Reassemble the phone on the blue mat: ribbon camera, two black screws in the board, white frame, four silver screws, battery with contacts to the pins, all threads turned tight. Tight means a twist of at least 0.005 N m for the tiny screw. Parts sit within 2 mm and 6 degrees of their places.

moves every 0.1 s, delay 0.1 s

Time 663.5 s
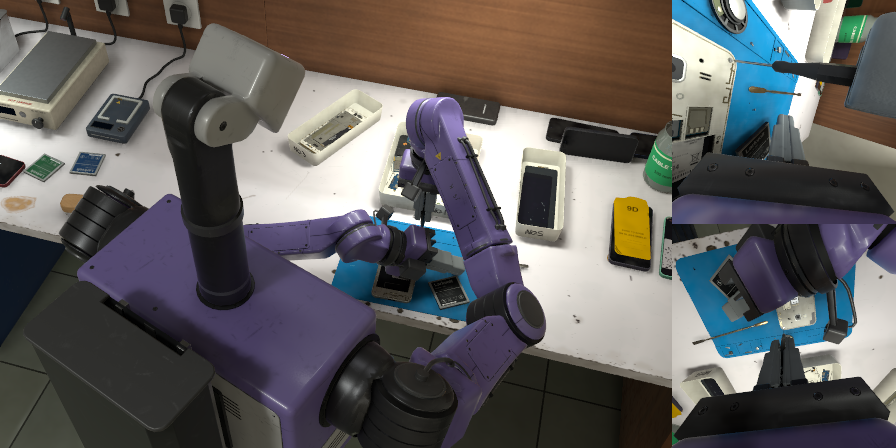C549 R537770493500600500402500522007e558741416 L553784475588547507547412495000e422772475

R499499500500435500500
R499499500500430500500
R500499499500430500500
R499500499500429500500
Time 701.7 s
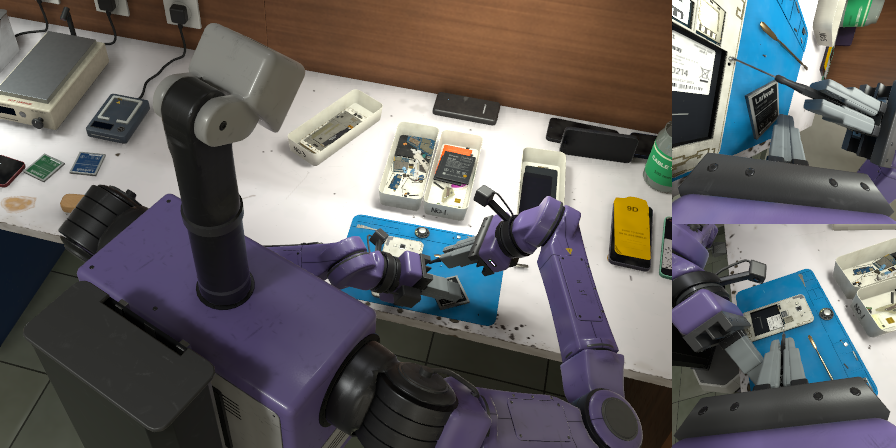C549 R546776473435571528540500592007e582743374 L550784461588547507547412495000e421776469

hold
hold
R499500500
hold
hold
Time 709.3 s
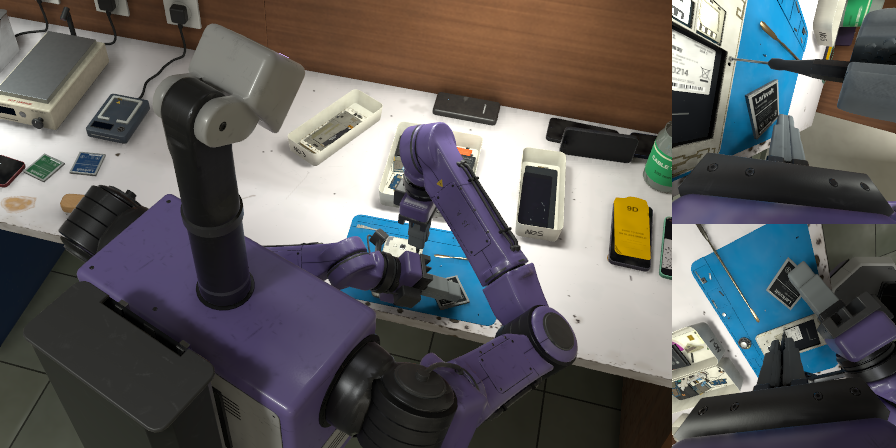C549 R533771478500600500448500415007e567742406 L550784460588547507547412495000e421776469

R500501501500568500500
R500501501500548500500e498503500
hold
R500501500
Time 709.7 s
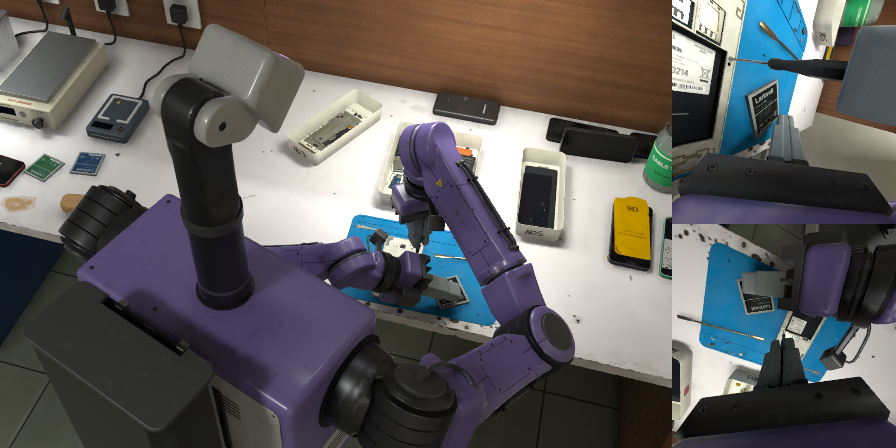C549 R533771478501600500404500471007e567743407 L550784461588547507547412494000e421776469

hold
R500501500500500500500
hold
hold
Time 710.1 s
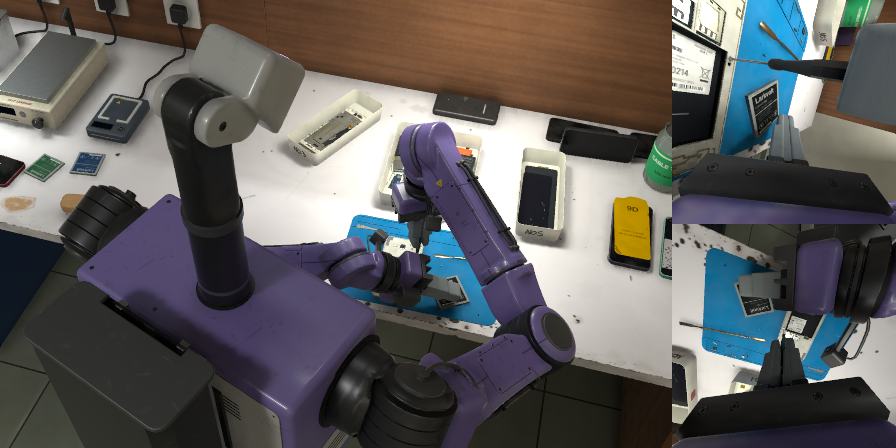C549 R533771478500600500403500474007e567742407 L550784461588547507547412495000e421776469

R500499500
R500497500500498500500
R500496500500494500500
R500496500500486500500
R500498500500466500500
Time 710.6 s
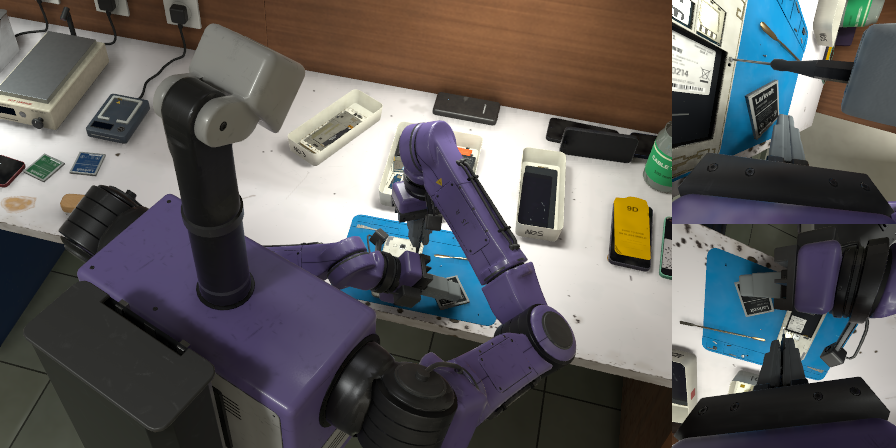C549 R533770478500600500404500473007e567742407 L550784461588547507547412495000e421776469

R500499500500447500500
R499500499500434501500
R499499499500431501500
R499499499500430501500
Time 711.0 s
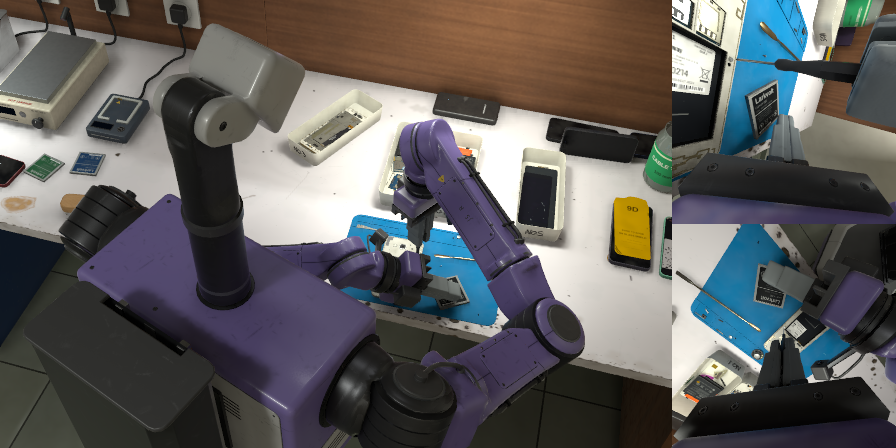C549 R533769478501600500431500427007e570737407 L550784461588547507547412495000e421776469

R500499499500429500500
R500500499500429500500
R500500499500429500500
R500500499500429501500e506485498
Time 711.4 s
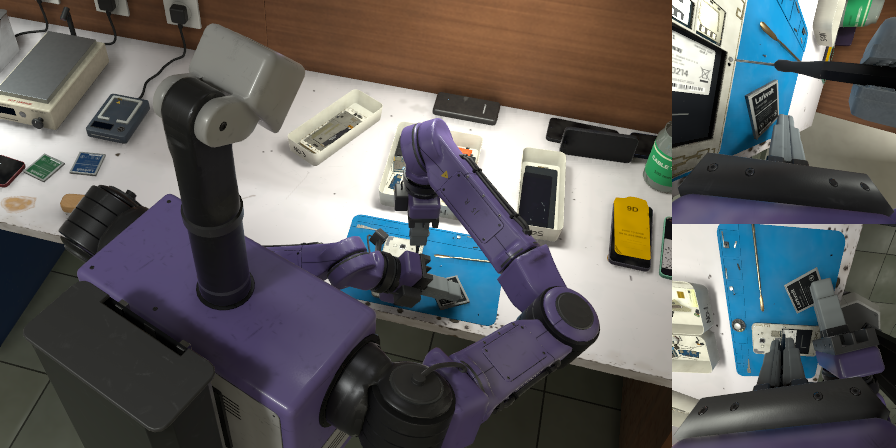C549 R533769478500600500510500401007e573730406 L550784461588547507547412495000e421776469

R500499499500429501500
R501499500500429501500
R501499500501430500500
R501500500501430500500
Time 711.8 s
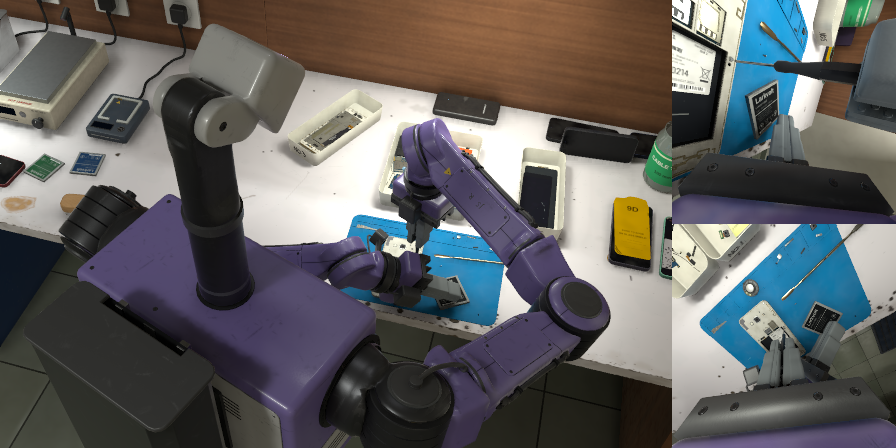C549 R533769478500600500582500443007e575724406 L550784461588547507547412495000e421776469

R501500499500429500500
R501500500500429500500e502484500
R501500500500429500500
R500500501500429501500
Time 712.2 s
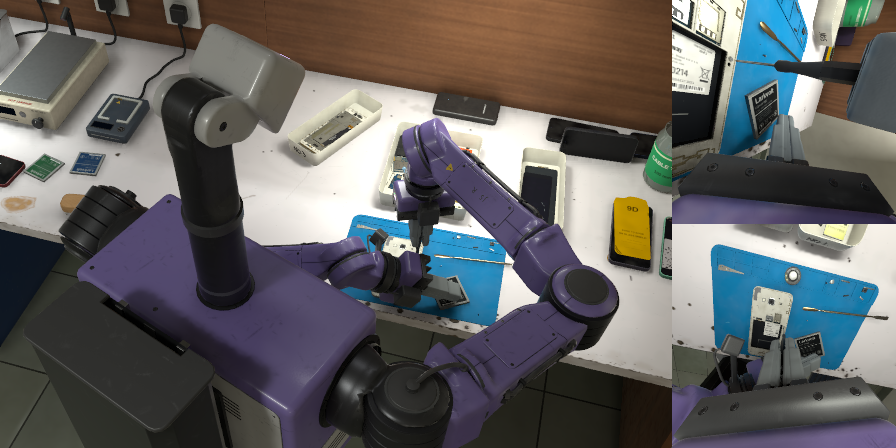C549 R533769478500600500597500525007e576718406 L550784461588547507547412495000e421776469

R501500500500429500500e500487501
R501499501500429500500
R500500501500429500500
R500500501500429500500
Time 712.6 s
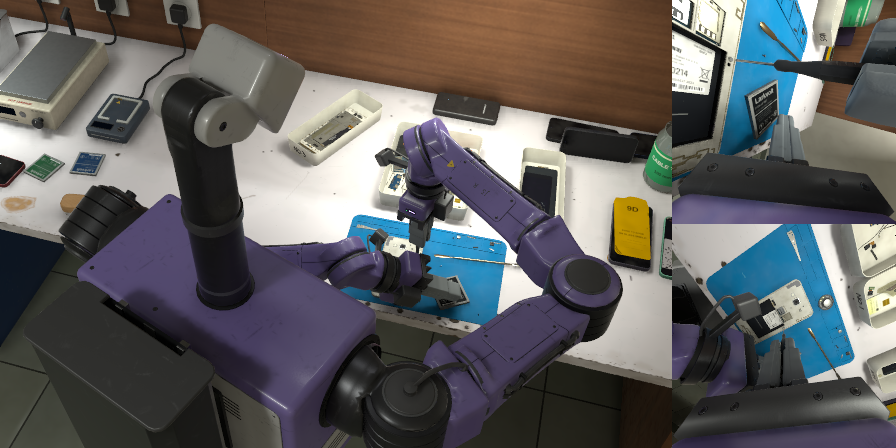C549 R534769478500600500544500590007e576713406 L550784461588547507547412495000e421776469

R500500500500429500500
R500500501500429500500e498489502
R499501501500433500500
R499502500499453500500
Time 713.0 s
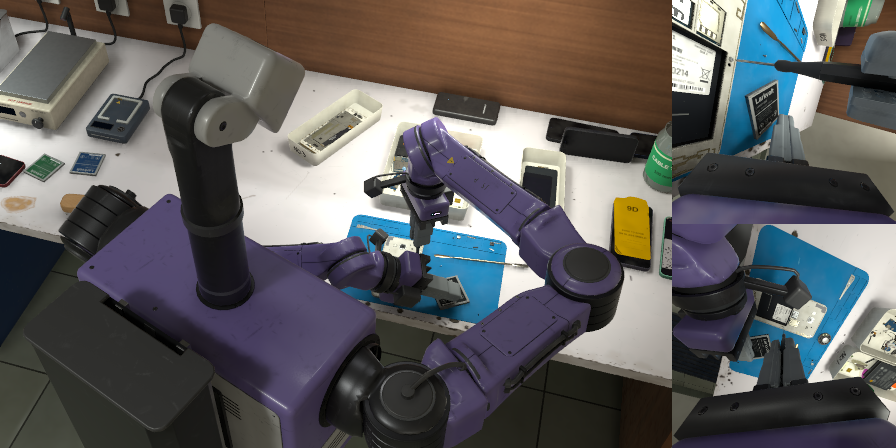C549 R534769478500600500460500592007e576707406 L550784461588547507547412495000e421776469

R500502500500480500500
R500503499500518500500
R500503499500547500500
R500502499500566500500e501514500
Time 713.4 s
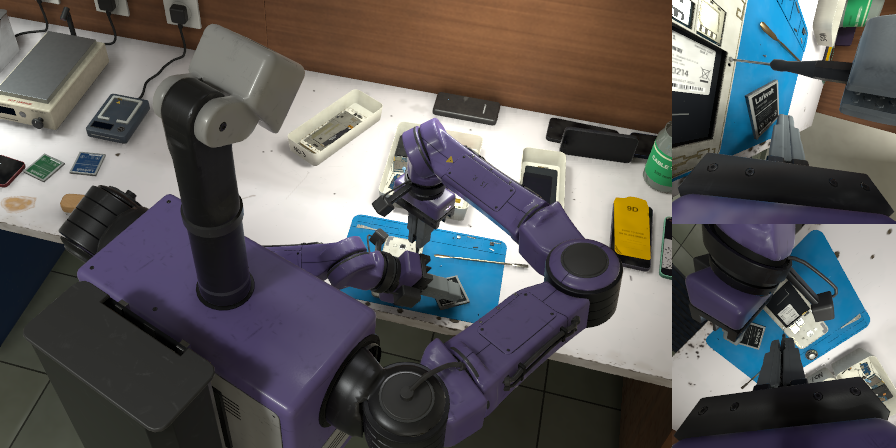C549 R534770478500600500432500573007e576707406 L550784461588547507547412495000e421776469

R500501499500571500500
R500501499500573500500
R500501499500573500500
R500501499500573500500e501517498
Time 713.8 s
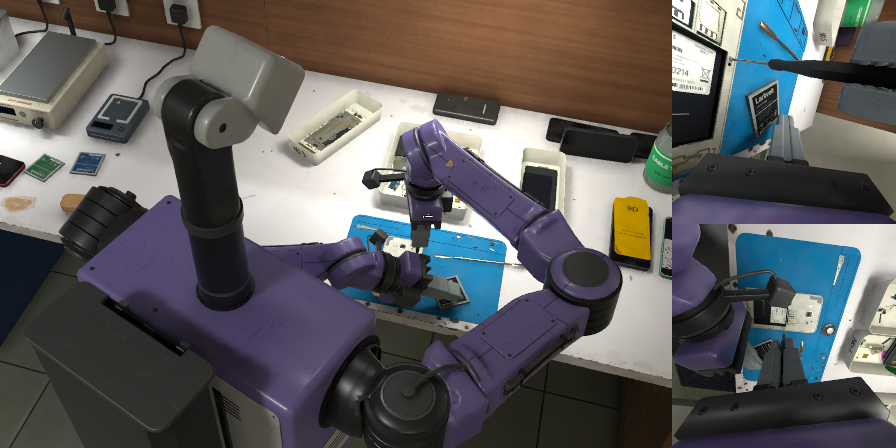C549 R534770478500600500507500600007e576711406 L550784461588547507547412495000e421776469

R500501499500573500500
R499501499500573500500
R499501499500573500500
R499501500500573500500e498520499
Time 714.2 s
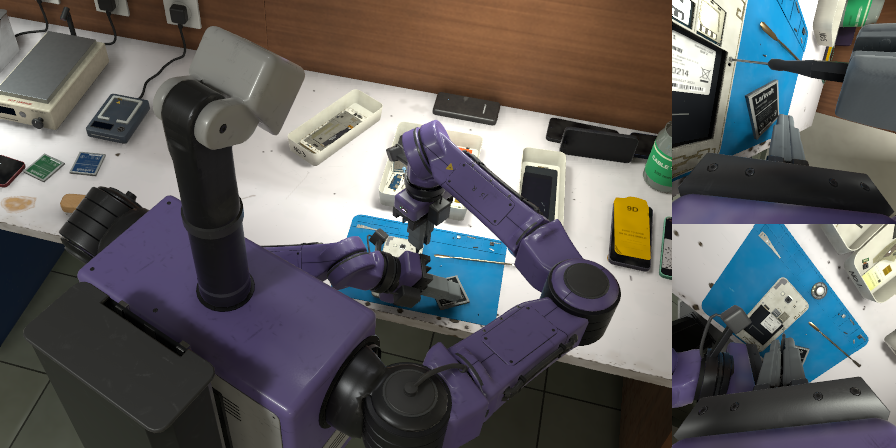C549 R534770478500600500582500558007e576716406 L550784461588547507547412495000e421776469

R499501500500573500500
R499501500500573501500
R499501500500573500500
R499501500500573500500
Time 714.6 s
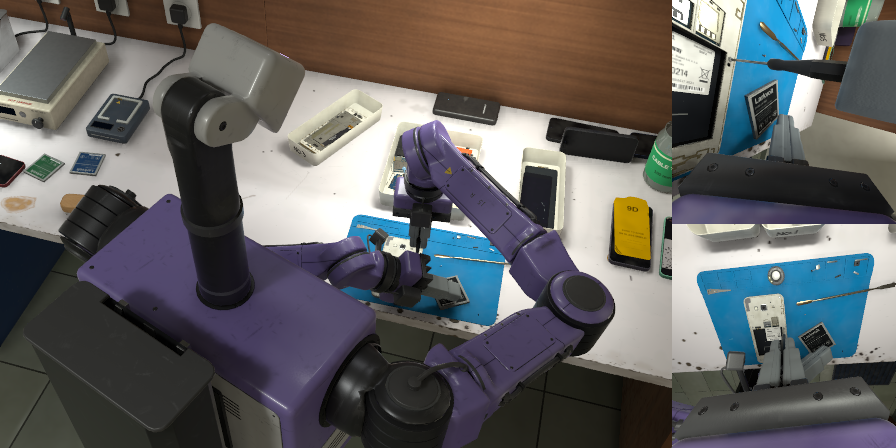C549 R533771478500600500596500473007e575723406 L550784461588547507547412494000e421776469

R499502501500573500500
R499502501500573500500e493522501
R499502501500573500500
R500503501500573500500
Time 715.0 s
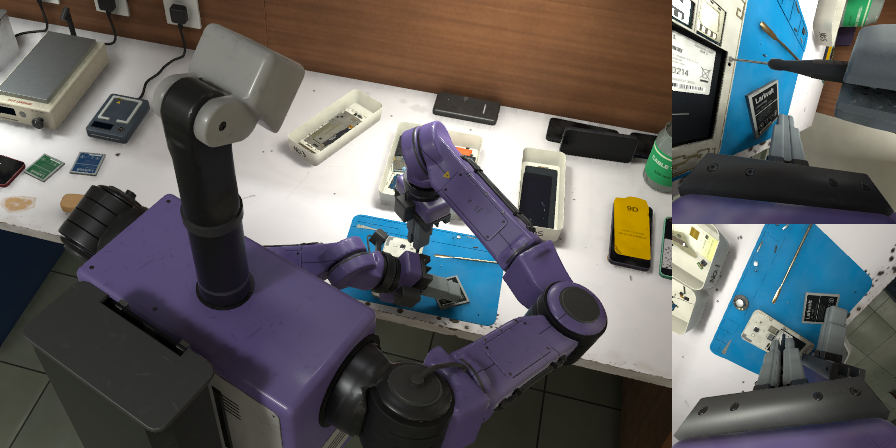C549 R533771478500600500540500408007e574729406 L550784461588547507547412495000e421776469

R500503501500573501500
R500503501500573501500
R500502501500573500500
R500503501500573500500
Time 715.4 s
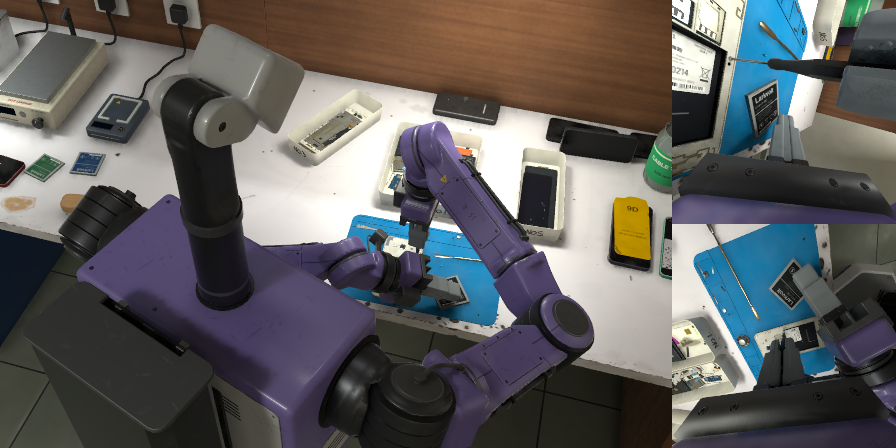C549 R533771478500600500454500411007e571736406 L550784460588547507547412494000e421776469

R500503501500573500500e487523500
R501503500500573501500
R501503500500569501500
R501503500500549501500
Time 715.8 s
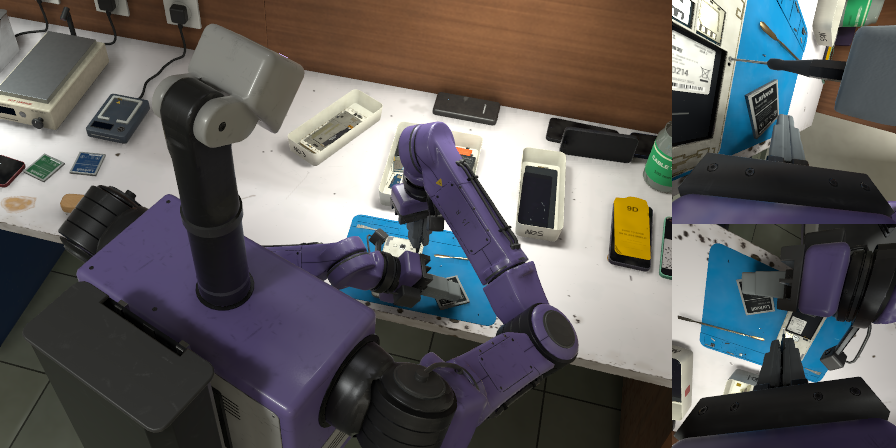C549 R533771478501600500402501479007e567742407 L550784461588547507547412494000e421776469

R500503500500525500500
hold
hold
hold
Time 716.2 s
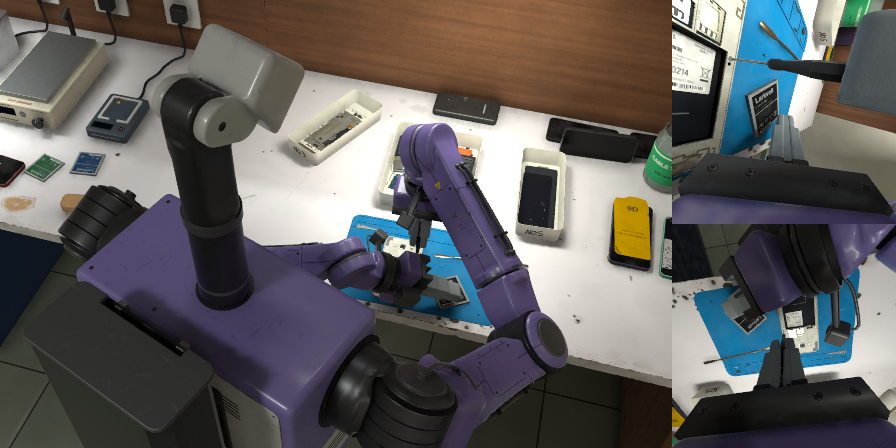C549 R533771478500600500403500523007e565745406 L550784460588547507547412494000e421776469

hold
R500500501
R500497501500498500500
R500496500500494500500
R500495500500485500500
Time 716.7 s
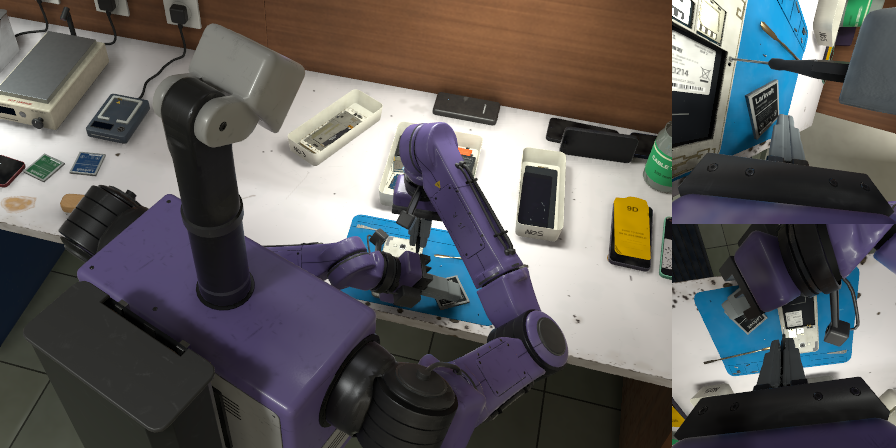C549 R533770479500600500402500522007e565745407 L550785461588547507547412495000e421776469

R500497499500466500500
R499499500500448500500
R499500500500435500500
R499500500500431500500
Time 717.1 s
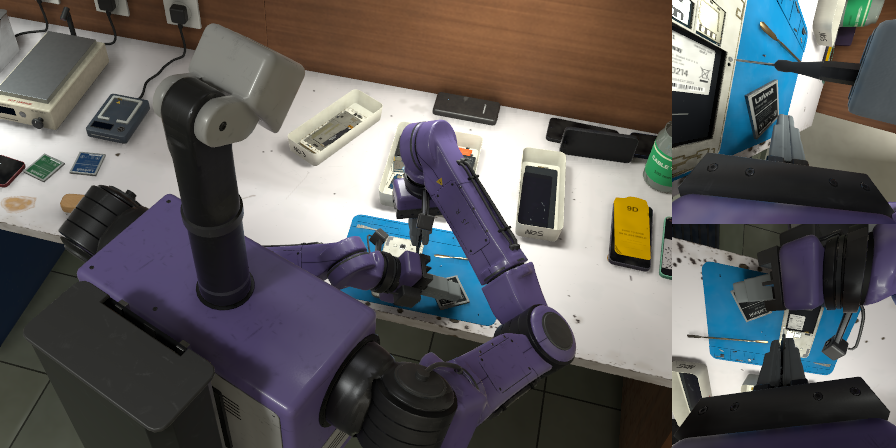C549 R533769478500600500402500478007e567742407 L550784461588547507547412495000e421776469

R500499499500430500500
R499499499500430501500
R499499499500430501500
R499500500500430500500
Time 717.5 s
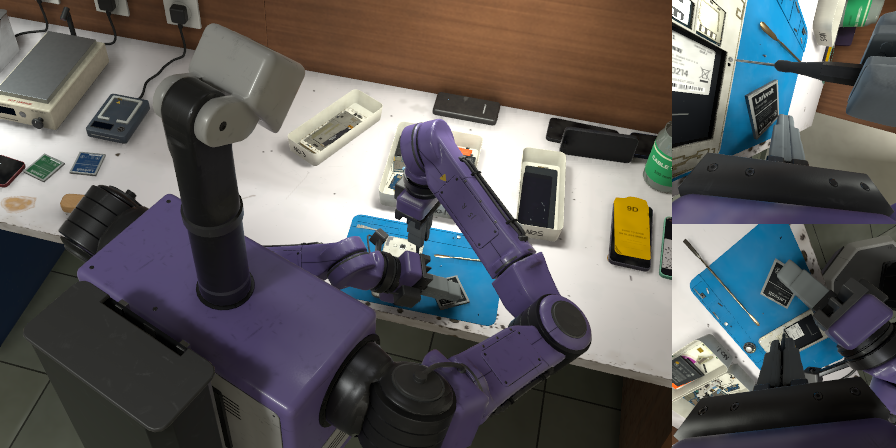C549 R533769478500600500452500412007e571736406 L550784461588547507547412495000e421776469

R500500499500430500500e507484499
R500500499500430500500
R500499499500429500500
R501499499500429500500
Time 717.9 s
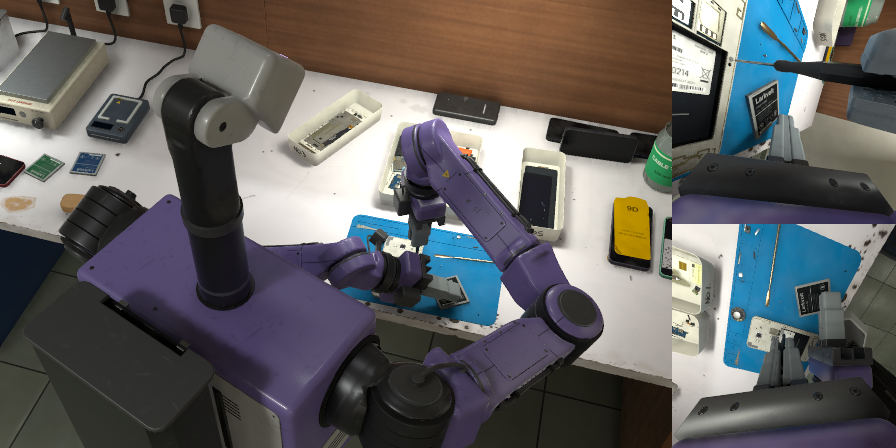C549 R533769478500600500534500406007e573730406 L550784461588547507547412495000e421776469

R501500499500430500500
R501500499500430501500
R501500500500430501500e503486499
R501499500500429501500
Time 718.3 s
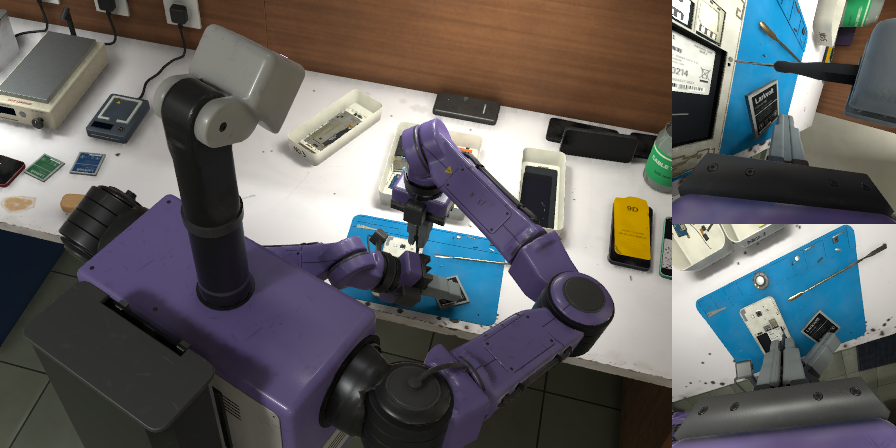C549 R533769478500600500594500465007e575722406 L550784461588547507547412495000e421776469

R501500500500430500500
R501500500501430500500
R500500500500430500500
R500499500500430500500e501485500
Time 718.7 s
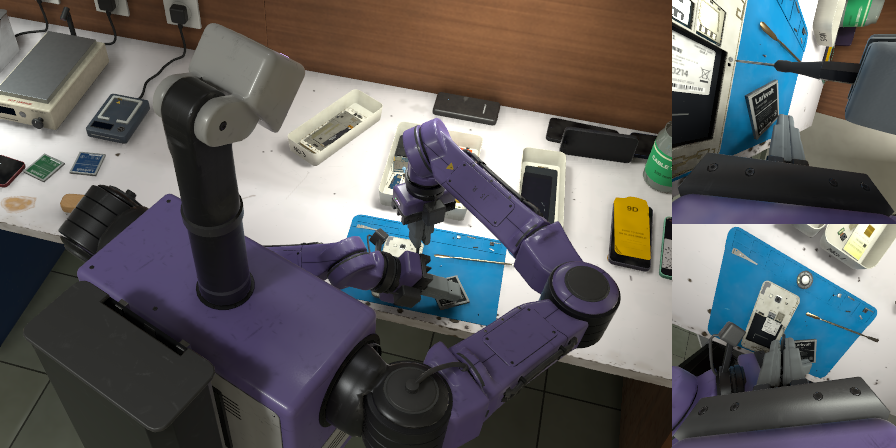C549 R534769478500600500588500547007e576717405 L550784461588547507547412495000e421776469

R500499501500429500500
R501500501500429500500
R501500501500429500500
R500500501500430500500e499489501
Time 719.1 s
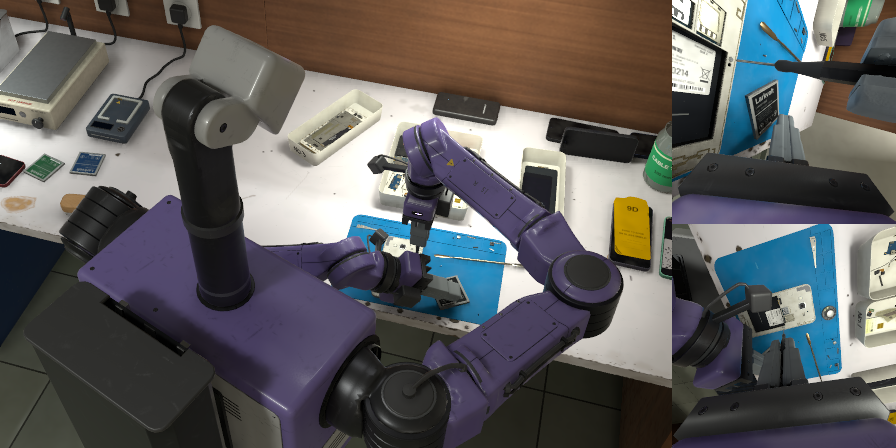C549 R534769478500600500522500598007e576711406 L550784461588547507547412495000e421776469

R499500501500430500500
R499501501500434500500
R500503500500453500500
R500503500499480500500
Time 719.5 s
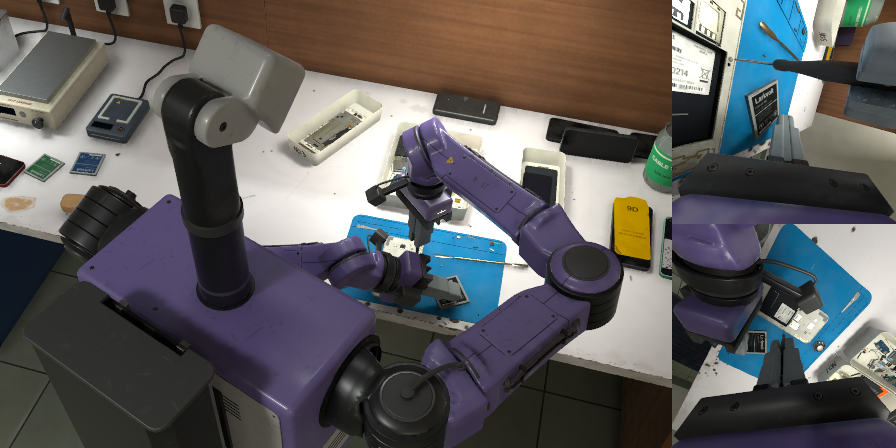C549 R534770478500600500443500582007e576707406 L550784461588547507547412495000e421776469

R500503499499518500500
R500502500500547500500
R500501499500566500500e502516499
R500502499500571500500
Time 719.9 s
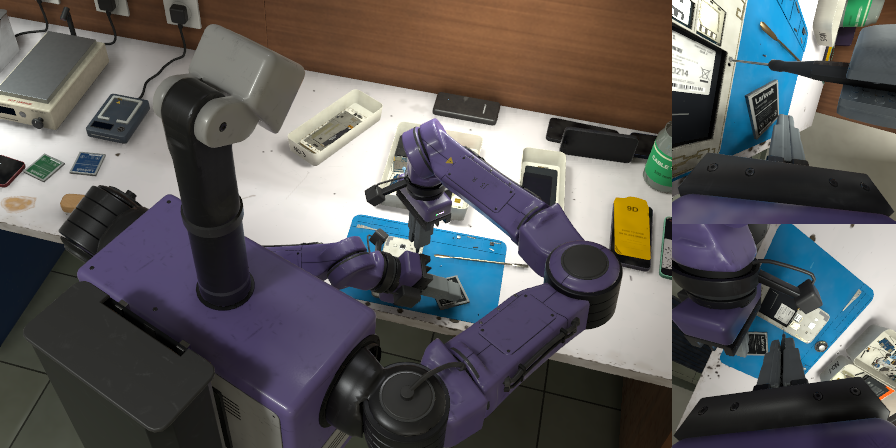C549 R534770478500600500463500593007e576707406 L550784461588547507547412495000e421776469

R500502499500573500500
R500501499500573500500
R500501499500573500500
R500501499500573500500e500517499
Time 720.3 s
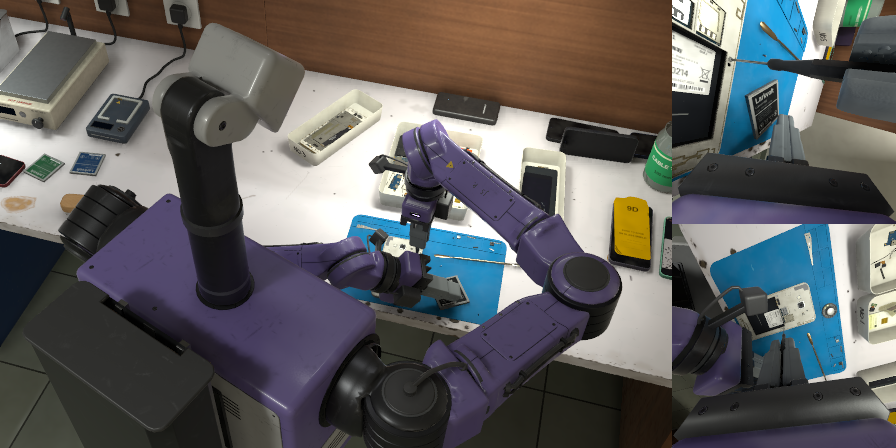C549 R534771478500600500548500588007e576713406 L550784461588547507547412495000e420776469

R499501499500573500500
R499501499500573500500
R499501500500573500500
R499501500500573500500e497520500
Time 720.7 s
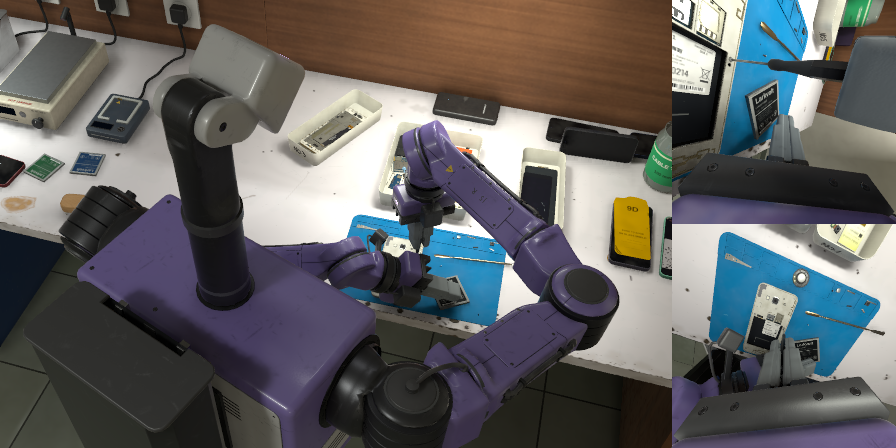C549 R533771478500600500598500518007e576718405 L550784461588547507547412495000e421776469

R499501500500573500500
R499501500500573500500
R499502501500573500500
R499502501500573500500
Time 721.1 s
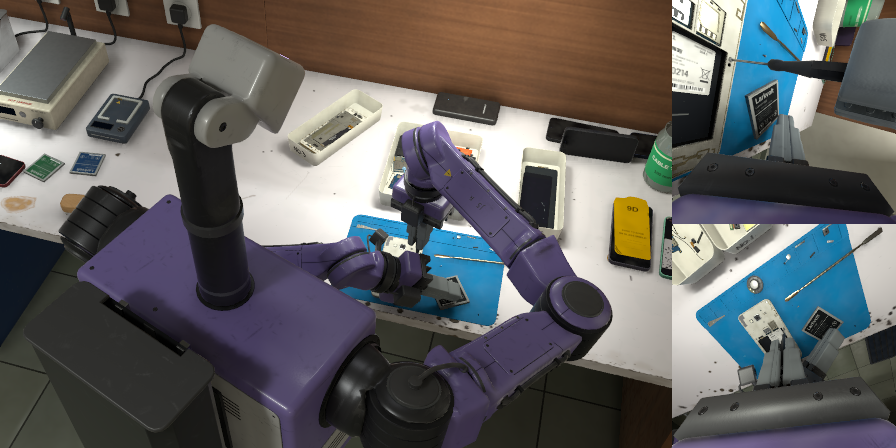C549 R533771478500600500576500436007e575725405 L550784461588547507547412495000e421776469

R499503501500573500500
R499504501500573500500e492524500
R500504501500573501500
R500505501500573501500
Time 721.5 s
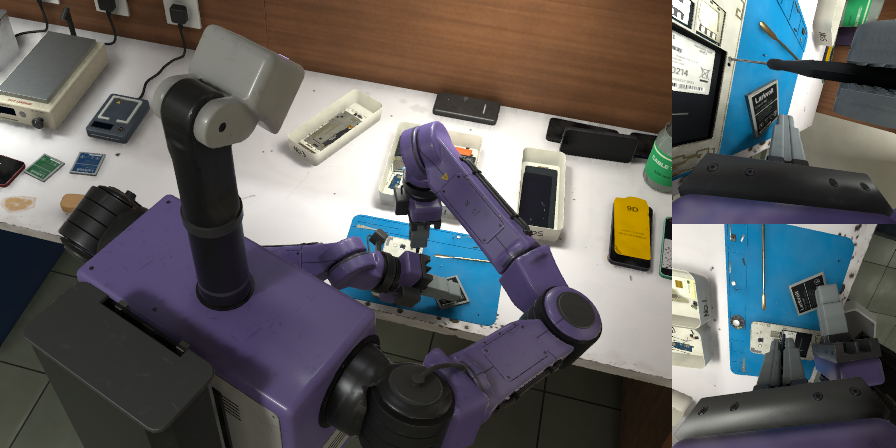C549 R533771478501600500498500400007e573731406 L550784461588547507547412494000e421776469

R500505501500573501500
R500505501500573500500
R500505501500573500500
R501505501500573501500
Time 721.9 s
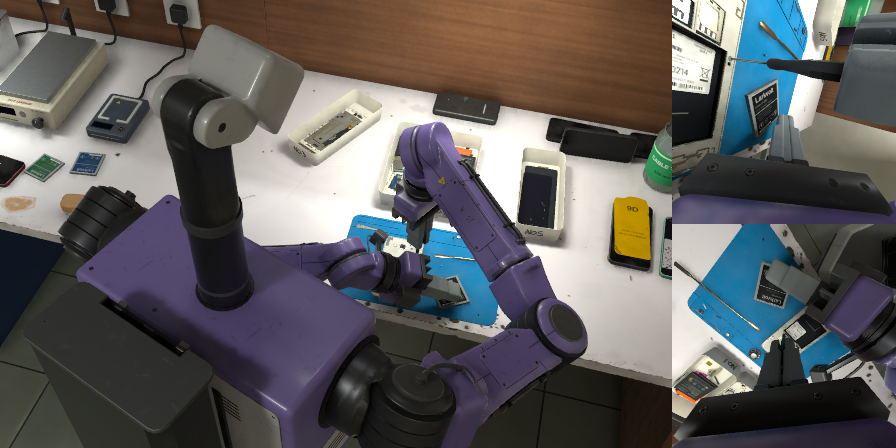C549 R533771478501600500421501438007e570738406 L550784460588547507547412494000e421776469

R501505501500573501500
R501505500500569501500
R501505500500548500500
R500505500500525500500
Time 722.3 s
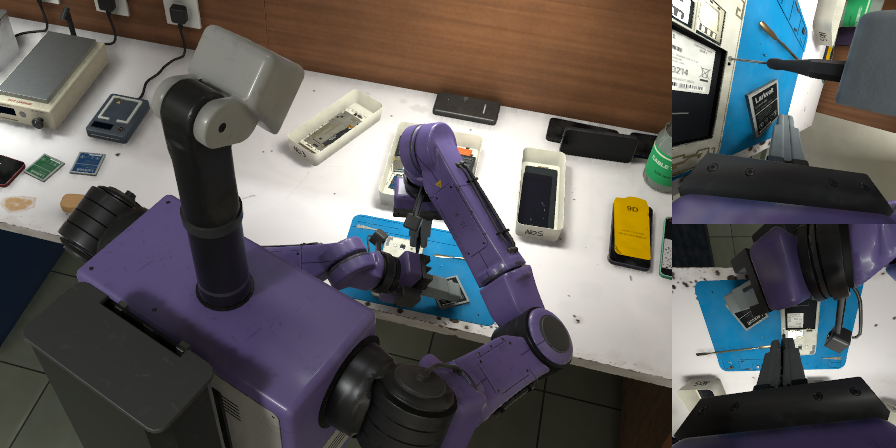C549 R533771478500600500402500519007e566743407 L550784460588547507547412494000e421776469

hold
hold
hold
R500501500
R500497500500498501500
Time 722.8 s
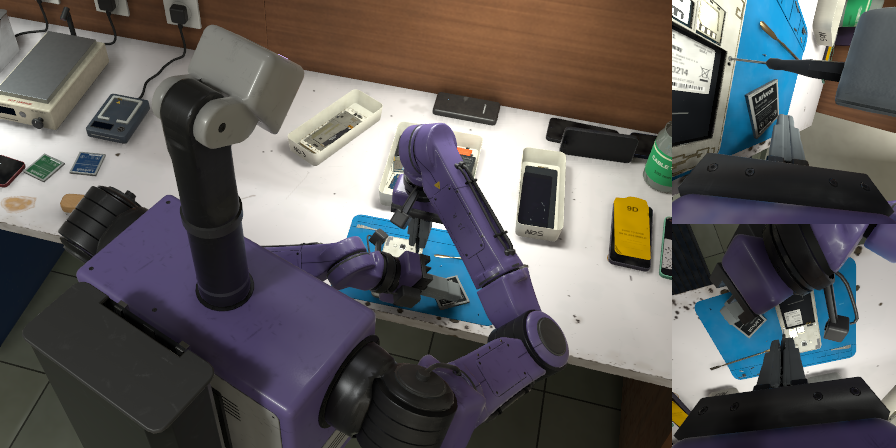C549 R533771478501600500405501532007e565745407 L550784460588547507547412494000e421776469

R500496500500493501500
R500495500500485500500
R500496500500466500500
R499498500500447500500
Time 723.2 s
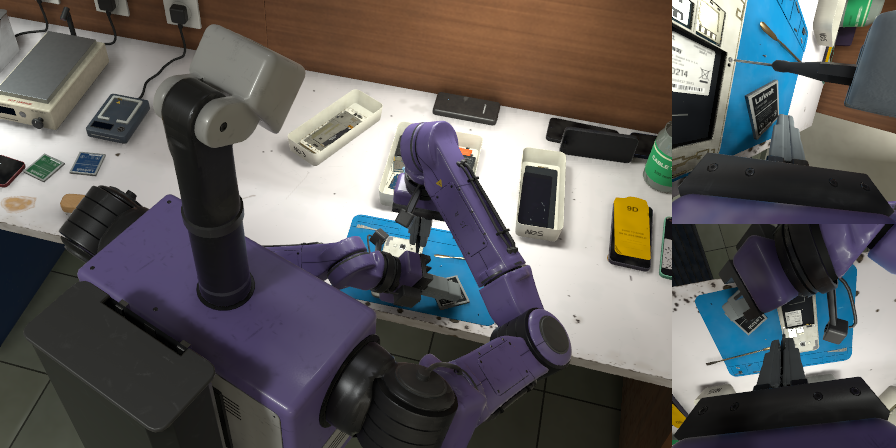C549 R533770478500600500402500522007e566744407 L550784461588547507547412495000e421776469

R499499500500434500500
R499500500500429500500
R499500499500429500500e509485498
R499500499500428500500
